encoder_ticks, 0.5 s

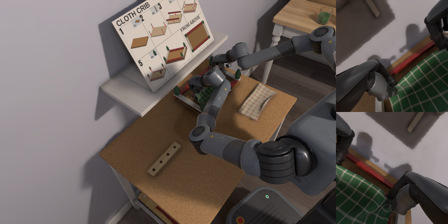R joints 76 54 -98 82 53 -28 63, 727 -179 69, 6 6 -100, 98 19 7, 0, tips 17 32 124, 24 48 124, 6 48 125, -14 43 56. L joints 57 22 -65 77 20 -74 81, 686 -3 68, 8 -1 -100, -98 -20 -8, 0, tips 16 -34 124, 24 -51 125, 6 -50 126, -14 -43 56. Torso joints 647. Base. Camera -42 614 1058, 55 -32 -77, -59 -80 -9
2911,2667,933,2985,2654,1728,2763,0,17,32,124,24,48,124,6,48,125,-14,43,56,2693,2296,1312,2921,2273,1206,2966,0,16,-34,124,24,-51,125,6,-50,126,-14,-43,56,647,0,0,2048

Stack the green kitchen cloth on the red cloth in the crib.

2903,2631,931,2933,2668,1742,2746,0,18,46,119,22,41,121,6,41,121,-13,43,56,2694,2282,1307,2878,2267,1237,2969,0,18,-50,119,23,-43,122,6,-41,121,-13,-42,57,647,0,0,2048
